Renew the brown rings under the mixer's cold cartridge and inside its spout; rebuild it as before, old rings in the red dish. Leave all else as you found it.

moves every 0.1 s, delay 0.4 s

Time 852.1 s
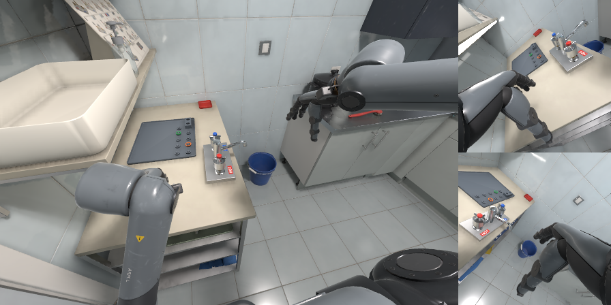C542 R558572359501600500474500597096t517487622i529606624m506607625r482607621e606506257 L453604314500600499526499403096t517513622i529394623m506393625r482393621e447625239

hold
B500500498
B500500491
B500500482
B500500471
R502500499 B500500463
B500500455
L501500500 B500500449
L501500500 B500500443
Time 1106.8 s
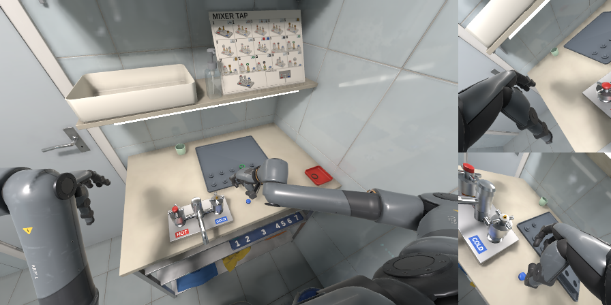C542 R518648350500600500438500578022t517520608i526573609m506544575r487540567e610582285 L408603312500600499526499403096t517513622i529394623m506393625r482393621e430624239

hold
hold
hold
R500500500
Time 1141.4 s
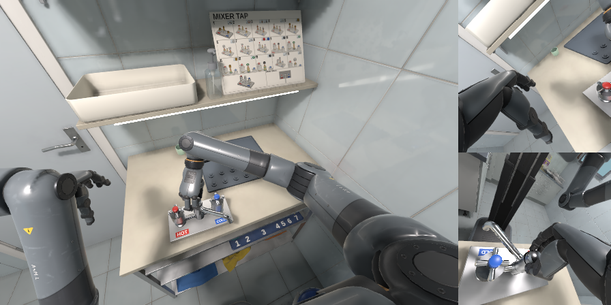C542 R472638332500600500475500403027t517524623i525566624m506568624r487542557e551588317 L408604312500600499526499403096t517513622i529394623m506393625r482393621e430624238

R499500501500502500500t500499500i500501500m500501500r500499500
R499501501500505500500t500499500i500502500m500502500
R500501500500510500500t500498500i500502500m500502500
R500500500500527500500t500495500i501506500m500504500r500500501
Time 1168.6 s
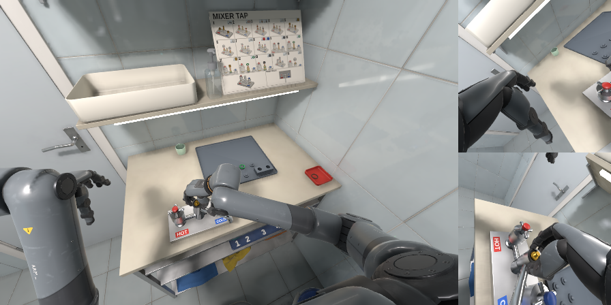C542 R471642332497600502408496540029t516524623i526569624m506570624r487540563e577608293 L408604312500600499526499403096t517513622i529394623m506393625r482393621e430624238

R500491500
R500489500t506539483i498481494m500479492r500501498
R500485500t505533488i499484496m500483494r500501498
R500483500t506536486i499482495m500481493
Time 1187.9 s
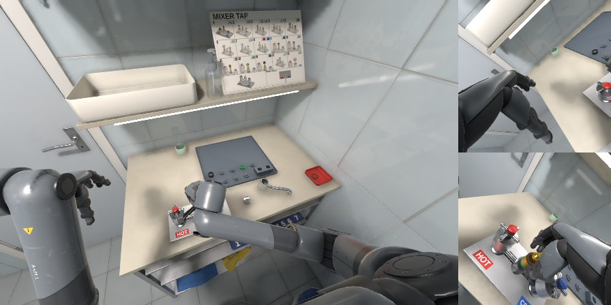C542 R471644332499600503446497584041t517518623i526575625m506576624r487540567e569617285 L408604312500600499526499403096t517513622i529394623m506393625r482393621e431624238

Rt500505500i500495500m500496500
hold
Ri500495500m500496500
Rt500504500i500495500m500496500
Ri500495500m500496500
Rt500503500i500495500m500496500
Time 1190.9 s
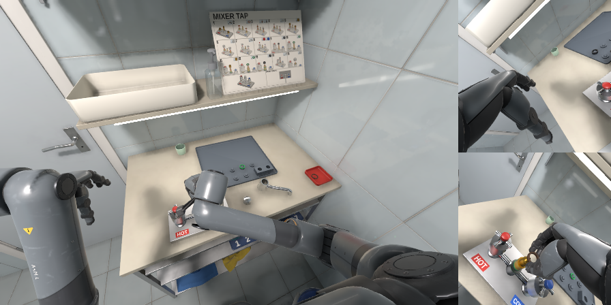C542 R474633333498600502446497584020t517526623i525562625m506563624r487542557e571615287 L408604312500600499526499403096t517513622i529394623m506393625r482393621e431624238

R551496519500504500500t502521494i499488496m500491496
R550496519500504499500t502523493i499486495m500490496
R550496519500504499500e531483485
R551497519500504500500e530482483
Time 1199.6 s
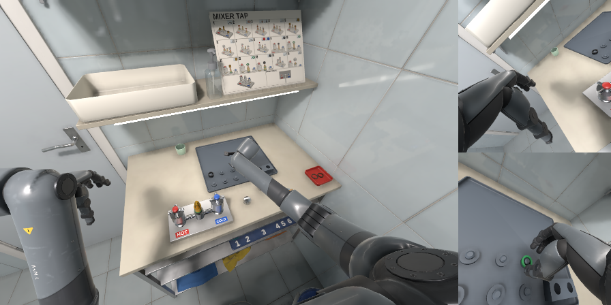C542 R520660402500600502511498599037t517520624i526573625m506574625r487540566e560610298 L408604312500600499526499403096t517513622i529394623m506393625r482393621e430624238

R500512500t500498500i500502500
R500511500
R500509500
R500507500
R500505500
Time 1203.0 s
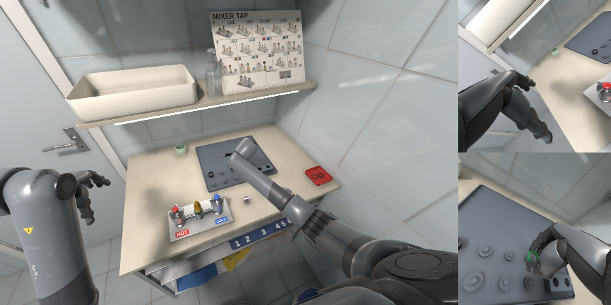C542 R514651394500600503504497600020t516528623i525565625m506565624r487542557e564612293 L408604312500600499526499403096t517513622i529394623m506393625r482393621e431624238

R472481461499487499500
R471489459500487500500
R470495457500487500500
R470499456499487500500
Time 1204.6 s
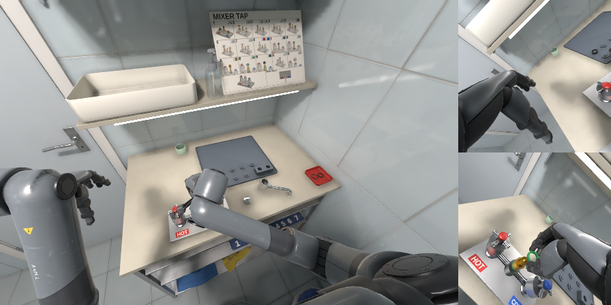C542 R471635333498600503446497584020t516528623i525565625m506565624r487542557e563620280 L408604312500600499526499403096t517513622i529394623m506393625r482393621e431624238

R501504500
R502509499
R502511499
R501510500
R500506501
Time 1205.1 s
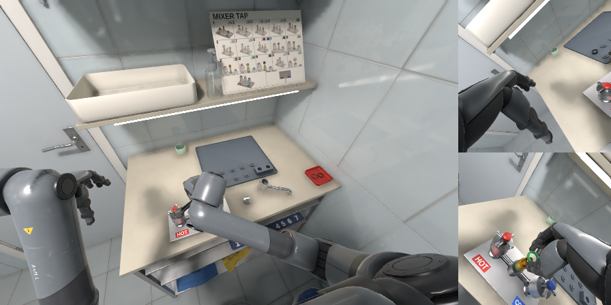C542 R471635332498600503446497584020t516528623i525565625m506565624r487542557e563620280 L408604312500600499526499403096t517513622i529394623m506393625r482393621e431624238

R499502502
R499500501
R499500500
R499501499
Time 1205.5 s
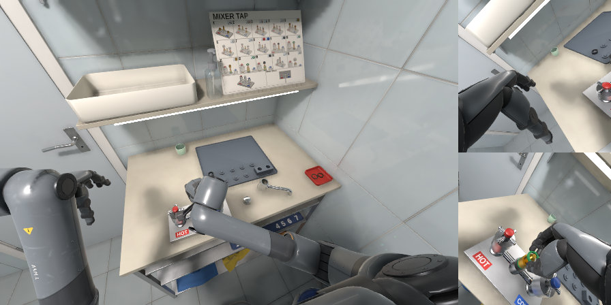C542 R471640332498600503446497584020t516528623i525565625m506565624r487542557e564621278 L408604312500600499526499403096t517513622i529394623m506393625r482393621e430624238

R500501498
R501501499
R502501500
hold
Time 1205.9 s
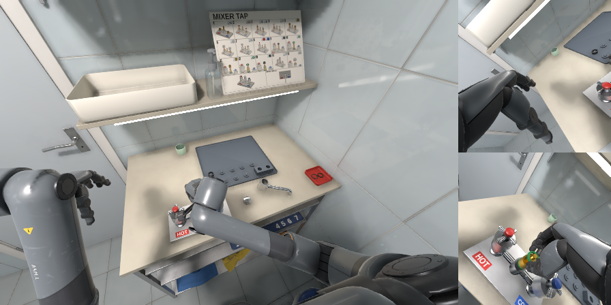C542 R471640332498600503446497584020t516528623i525565624m506564624r487542557e564621278 L408604312500600499526499403096t517513622i529394623m506393625r482393621e430624238

R501501501
hold
R500501501
R499501501
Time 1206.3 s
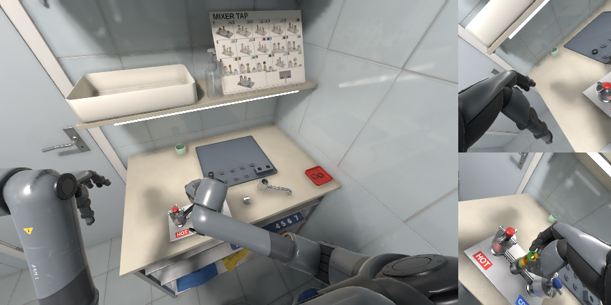C542 R471640332498600503446497584020t516528623i525565624m506564624r487542557e565621278 L408604312500600499526499403096t517513622i529394623m506393625r482393621e431624238

R499501500
R499501499
R500501498
R501501499
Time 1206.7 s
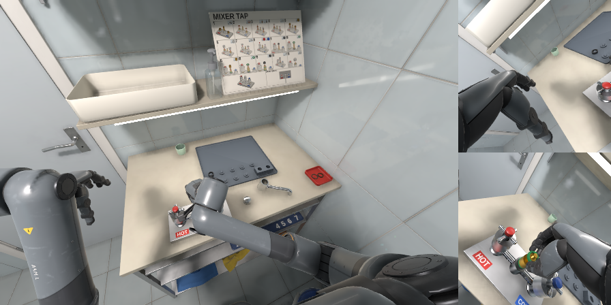C542 R471641332498600503446497584020t516528623i525565624m506564624r487542557e564621278 L408604312500600499526499403096t517513622i529394623m506393625r482393621e431624238

R502501500
hold
R501501501
R500501502
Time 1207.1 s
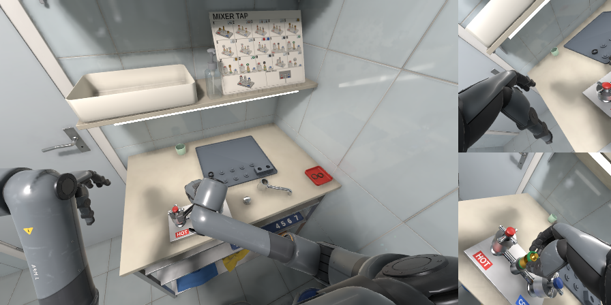C542 R471641332498600503446497584020t516528623i525565624m506564624r487542557e564621278 L408604312500600499526499403096t517513622i529394623m506393625r482393621e431624238

hold
R500501501
R500502500
hold
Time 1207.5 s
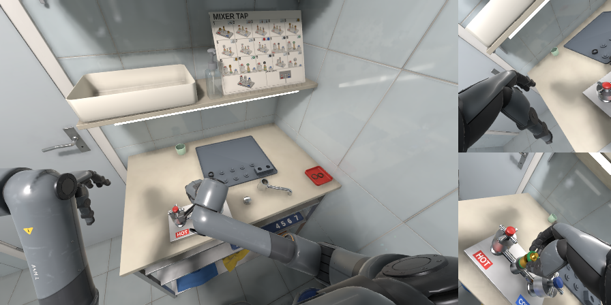C542 R471641332498600503446497584020t516528623i525565624m506564624r487542557e565621278 L408604312500600499526499403096t517513622i529394623m506393625r482393621e431624238

R500503500
hold
hold
hold
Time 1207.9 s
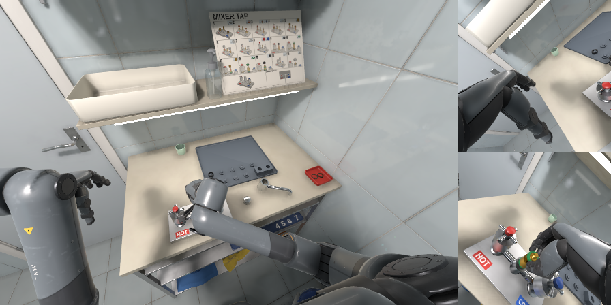C542 R471641332498600503446497584020t516528623i525565624m506564624r487542557e565621278 L408604312500600499526499403096t517513622i529394623m506393625r482393621e431624238

R500502500
R500504500
R500505500
R500505500
R500505500
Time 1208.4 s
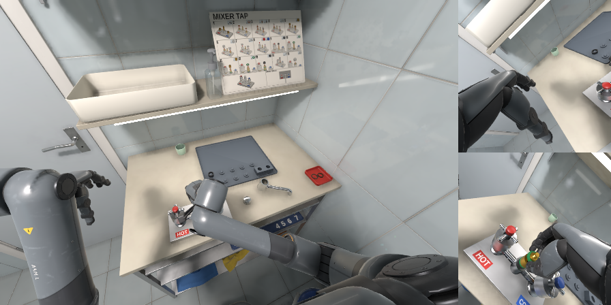C542 R471642332498600503446497584020t516528623i525565624m506564624r487542557e565621278 L408604312500600499526499403096t517513622i529394623m506393625r482393621e431624238

R500505500
R500504500
R500504500
hold
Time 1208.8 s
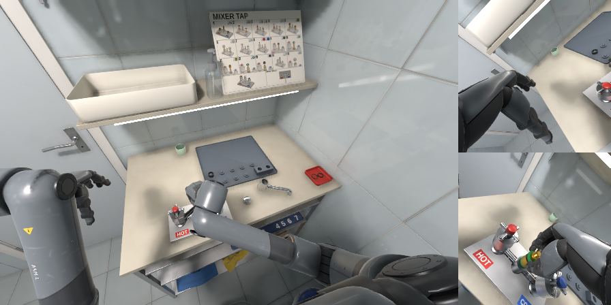C542 R471644332498600503446497584020t516528623i525565624m506564624r487542557e565621277 L408604312500600499526499403096t517513622i529394623m506393625r482393621e431624238

hold
Rt502516496i499491498m500491497r500501500
Rt501506499i500497499m500497499r500501500
Rt500499500i500501500m500501500r500499500
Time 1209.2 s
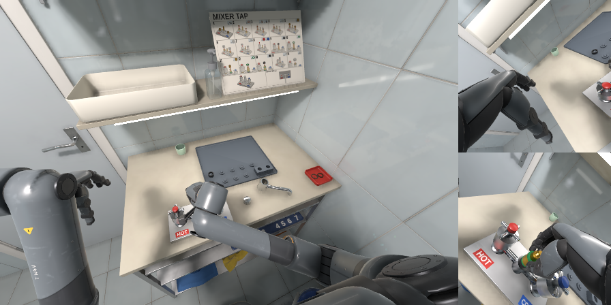C542 R471645332498600503446496584021t516527623i525565625m506564624r486543557e565621277 L408604312500600499526499403096t517513622i529394623m506393625r482393621e430624238

Rt500499500i500501500r500499500
Rt500499500i500502500m500502500
Rt500498500i500502500m500502500
Rt500495500i501505500m500507500r500500502
Rt500492500i501508500m500509500r500499505
Rr500499505
Rr500499506
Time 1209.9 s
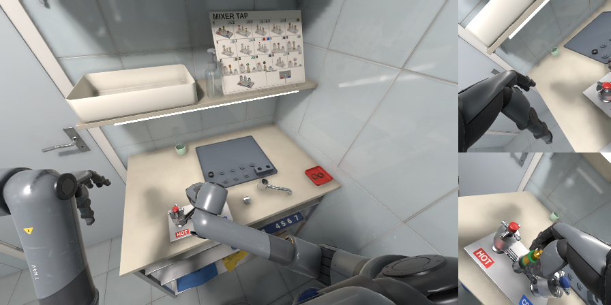C542 R471646332498600503446497584025t516525623i525567625m506567624r487542557e565621276 L408604312500600499526499403096t517513622i529394623m506393625r482393621e431624238

Rt501499500r500499505
Ri500501500
R500498500r500500502
R500491500
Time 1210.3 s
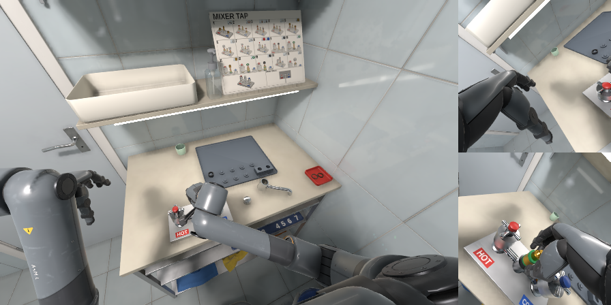C542 R471646332498600503446497584040t516518623i526575625m506575624r487541562e565621276 L408604312500600499526499403096t517513622i529394623m506393625r482393621e431624238

R500483500
R500479500
R501479501
R501481507
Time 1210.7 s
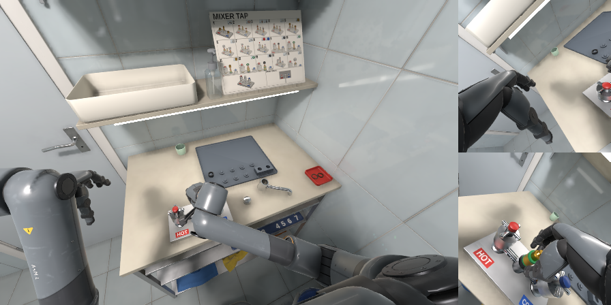C542 R471645332498600503446497584042t517517623i526576625m506576624r487540566e565621277 L408604312500600499526499403096t517513622i529394623m506393625r482393621e431624238

R502483515500502500500
R503486527499506500500e491493517
R504489539499511500500
R506491546500515500500
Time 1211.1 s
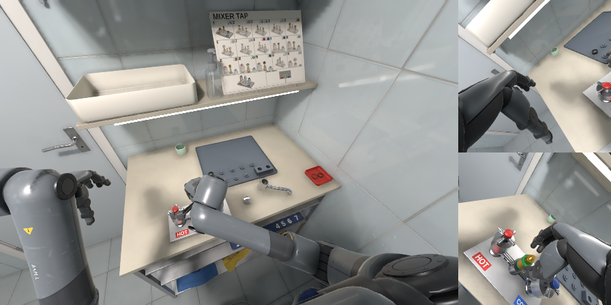C542 R471636333498600503446497584042t517518623i526576625m506576624r487540566e563620280 L408604312500600499526499403096t517513622i529394623m506393625r482393621e431624238

R506494548500517500500
R506499548501517500500
R506506548501517500500
R505518544501518500500
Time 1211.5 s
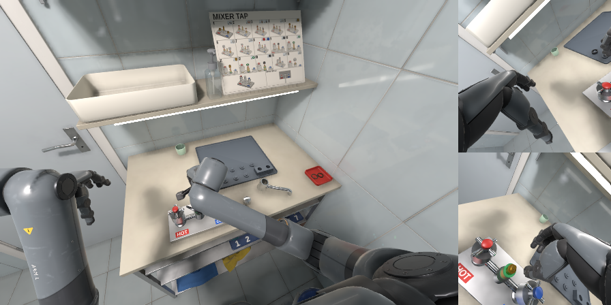C542 R473631346498600502456498590042t517518623i526576625m506576624r487540566e557617287 L408604312500600499526499403096t517513622i529394623m506393625r482393621e430624238

R505530539500518500500
R504537533501517500500e488494508
R503540529501517500500e493490513
R503539526501515500500e493488514
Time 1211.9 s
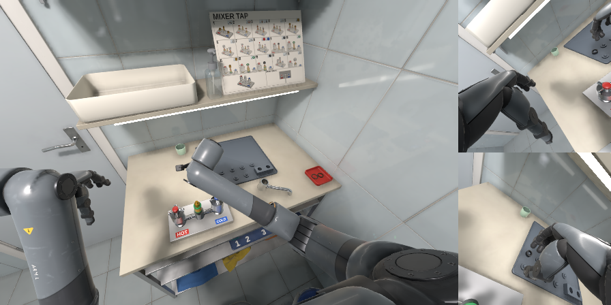C542 R476632367499600502481498598042t517518623i526576625m506576624r487540566e550613294 L408604312500600499526499403096t517513622i529394623m506393625r482393621e431624238

R504535523501513500500e492487513
R503530517501508501500e492491509
R502523512501504501500
R501513506
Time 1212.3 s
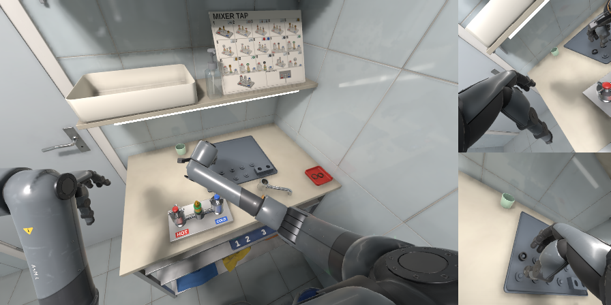C542 R478647381500600502507498600042t517518623i526576625m506576624r487540566e545609299 L408604312500600499526499403096t517513622i529394623m506393625r482393621e431624238

hold
R500500500500500500500
hold
hold
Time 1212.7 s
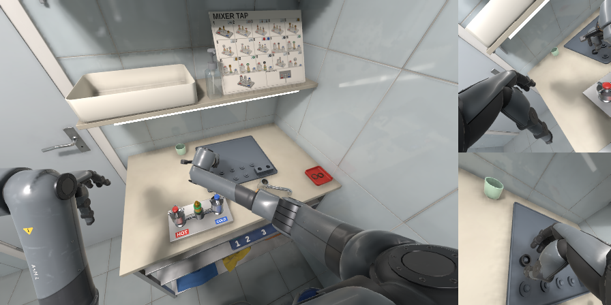C542 R479659388500600503517497598042t517518623i526576625m506576624r487540566e541606301 L408604312500600499526499403096t517513622i529394623m506393625r482393621e431624238

R500505500
R500509501
R500511501
R499510500
R500509500
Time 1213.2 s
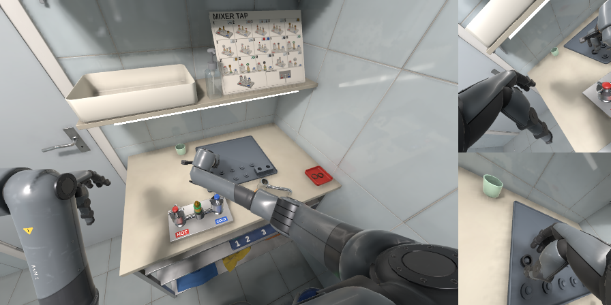C542 R479660389500600503517497598042t517518623i526576625m506576624r487540566e541606302 L408604312500600499526499403096t517513622i529394623m506393625r482393621e431624238

R500506500
R501504500
R500503500
R500502500
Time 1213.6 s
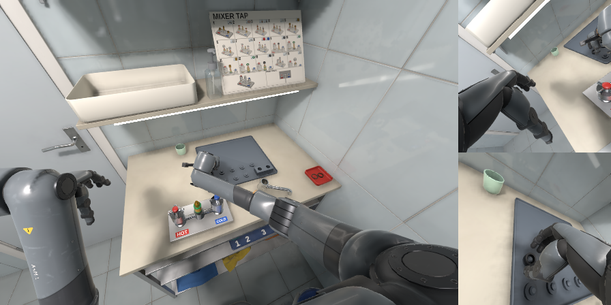C542 R478665389500600503517498598042t517518623i526576625m506576624r487540566e540606301 L408604312500600499526499403096t517513622i529394623m506393625r482393621e431624238

hold
hold
Rt500505500i500495500m500495500
hold
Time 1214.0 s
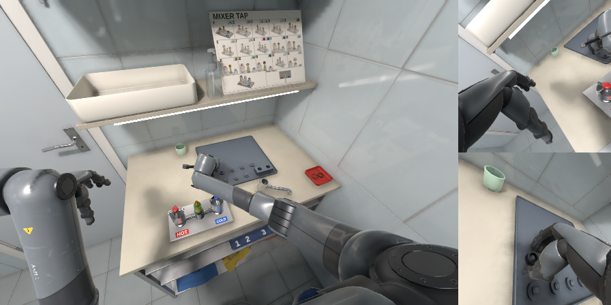C542 R479666389500600503517497598042t517518623i526576625m506576624r487540566e539606301 L408604312500600499526499403096t517513622i529394623m506393625r482393621e430624238

Ri500495500m500495500
Rt500504500i500495500m500495500
Ri500495500m500495500
Rt500503500i500495500m500495500
Rt500504500i500495500m500495500
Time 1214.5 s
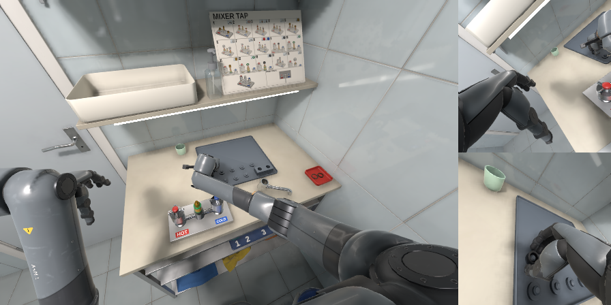C542 R479666389500600503517497598033t517522623i526571625m506571624r487540566e539606301 L408604312500600499526499403096t517513622i529394623m506393625r482393621e430624238

Rt500504500i500495500m500495500
Rt500501500i500499500m500499500
Rt500506499i500498499m500498499r500500499
Rt501513497i500495498m500496498r500500497
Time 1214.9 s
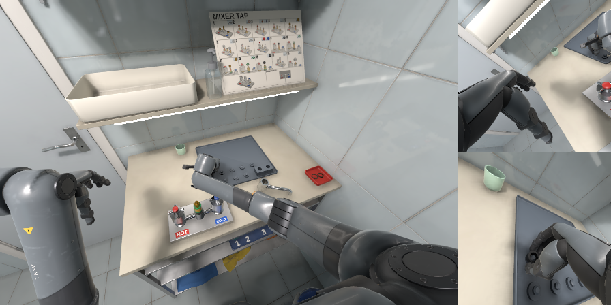C542 R479666389500600503517497598024t517525624i525566625m506565625r487540566e539606301 L408604312500600499526499403096t517513622i529394623m506393625r482393621e431624238

Rt501517496i499493498m500493497
R500499500t502515496r500500497
R500496500t502516496i499491498m500492497r500500497
R500493500r500500497
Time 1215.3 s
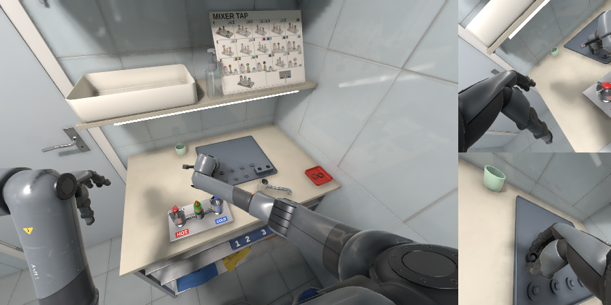C542 R479666389500600503517497598022t517526624i525565624m506564625r487540565e539606301 L408604312500600499526499403096t517513622i529394623m506393625r482393621e431624238

R500492500r500500497
R500488497500499500500
R500482494r500501497
R499475488500496500500
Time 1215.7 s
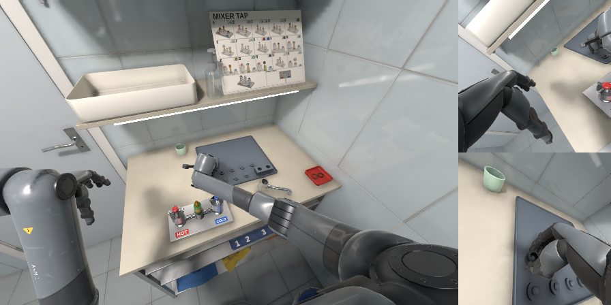C542 R479665389500600503517497598021t517527623i525564625m506564624r487540561e540606301 L408604312500600499526499403096t517513622i529394623m506393625r482393621e431624238

R498468481500491499500
R498463476500487499500r500501499e523504498
R497460473500484500500e525502499
R496461469500483500500
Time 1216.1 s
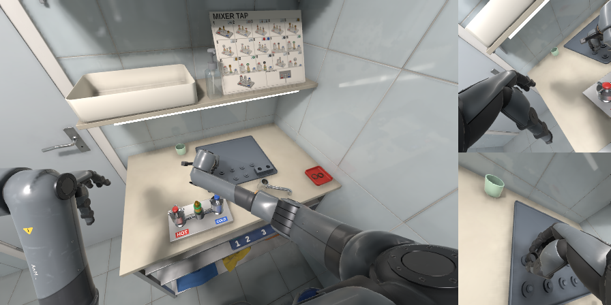C542 R478657386499600503514497599021t517527624i525564625m506564624r487541558e543608300 L408604312500600499526499403096t517513622i529394623m506393625r482393621e431624238

R496464465499483499500
R495472460499482499500
R494482455500482500500
R494491451499482500500
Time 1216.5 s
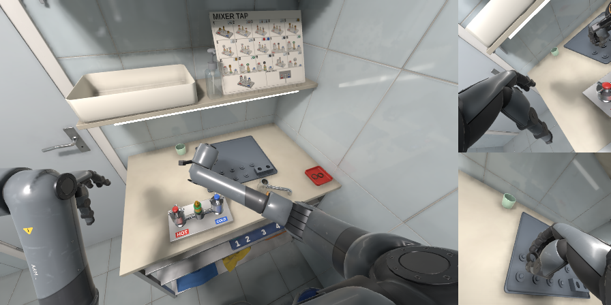C542 R477640375499600504492496600021t517527624i525564625m506564624r487542557e553609299 L408604312500600499526499403096t517513622i529394623m506393625r482393621e430624238

R494497450499482499500e518506489
R494501452499484499500e516505489
R494504456499486500500e513505488
R494506463499490500500
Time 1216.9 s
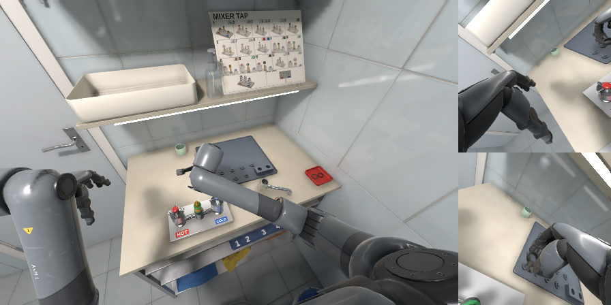C542 R474631356498600503466496594020t517527624i525564625m506564624r487542557e561612295 L408604312500600499526499403096t517513622i529394623m506393625r482393621e431624238

R496510471500494500500
R498509482500497500500
R499505493
R500502499499500500500
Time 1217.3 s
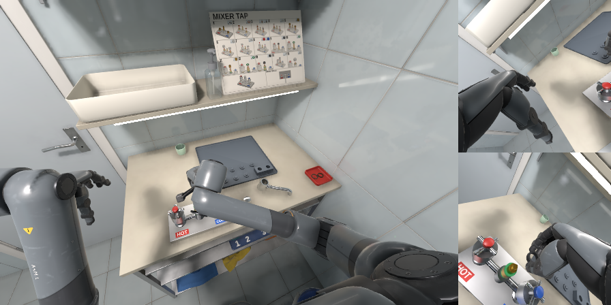C542 R472632337498600503448497585020t517527624i525564625m506564624r487542557e567614290 L408604312500600499526499403096t517513622i529394623m506393625r482393621e430624238

R500500500
hold
R500502500
R500507501
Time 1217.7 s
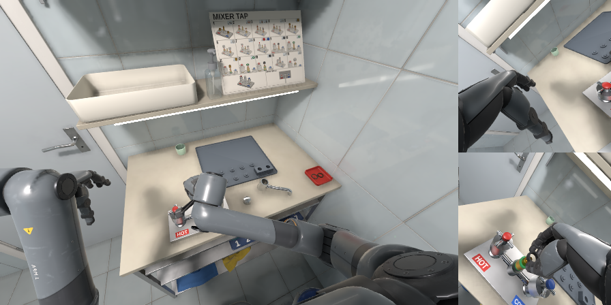C542 R471635332498600503445497584020t517527624i525564625m506564624r487542557e568616287 L408604312500600499526499403096t517513622i529394623m506393625r482393621e430624238

R501510502
R501510501
R500508501
hold
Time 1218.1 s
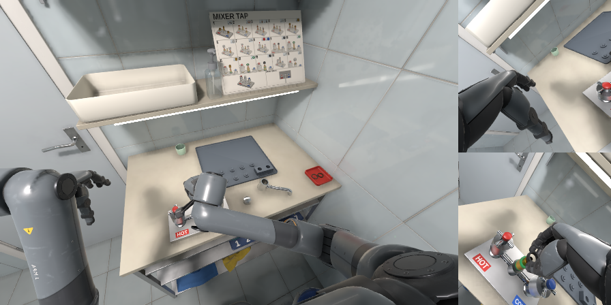C542 R471636332498600502446497584020t517527624i525564625m506564624r487542557e568616287 L408604312500600499526499403096t517513622i529394623m506393625r482393621e431624238

R499501501
R499501500
hold
R500501499
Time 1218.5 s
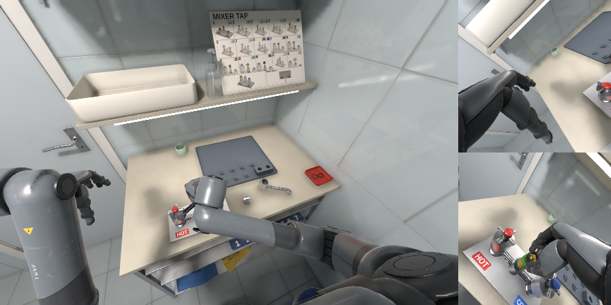C542 R471639333498600502446497584020t517527624i525564625m506564624r487542557e568616286 L408604312500600499526499403096t517513622i529394623m506393625r482393621e431624238

R501501499
hold
R501501500
R501501501
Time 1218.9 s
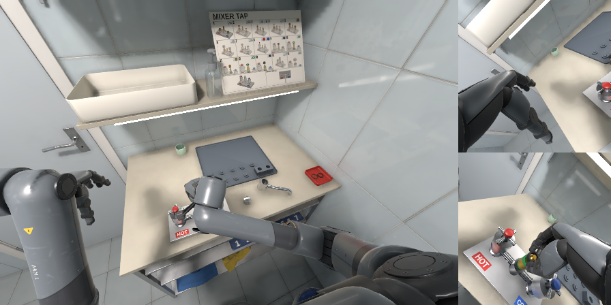C542 R471639333498600502446497584020t517527624i525564625m506564624r487542557e568616286 L408604312500600499526499403096t517513622i529394623m506393625r482393621e431624238

hold
R500500502
hold
R499501501
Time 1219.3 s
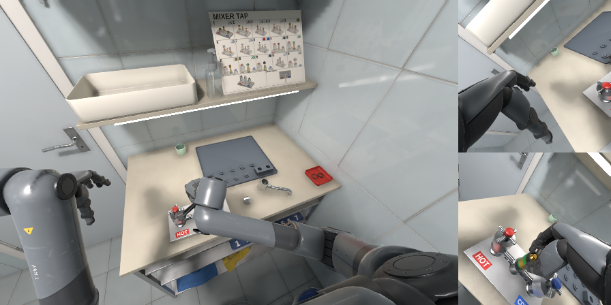C542 R471640333498600502445497584020t517527624i525564625m506564624r487542557e569616286 L408604312500600499526499403096t517513622i529394623m506393625r482393621e431624238

R499501500
R500500499
hold
R501501499
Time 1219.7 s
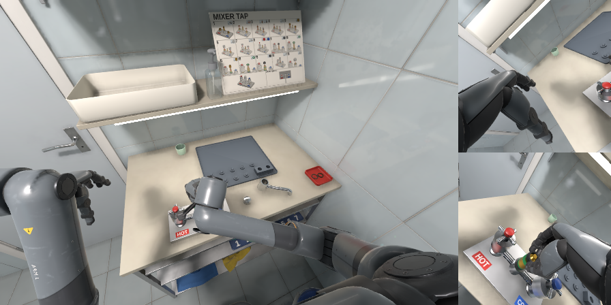C542 R471640333498600502446497584020t517527624i525564625m506563624r487542557e568616286 L408604312500600499526499403096t517513622i529394623m506393625r482393621e431624238

R502501500
hold
R501500502
R500501502
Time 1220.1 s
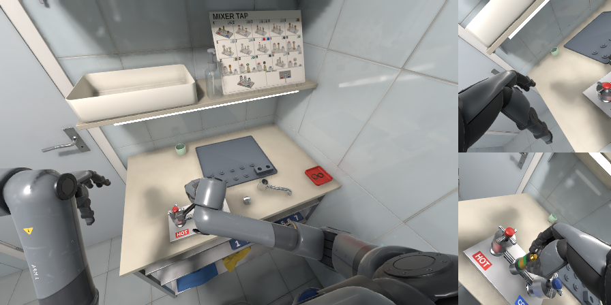C542 R471640332498600502446497584020t517527624i525564625m506563624r487542557e569616285 L408604312500600499526499403096t517513622i529394623m506393625r482393621e431624238

hold
R500502500
hold
hold
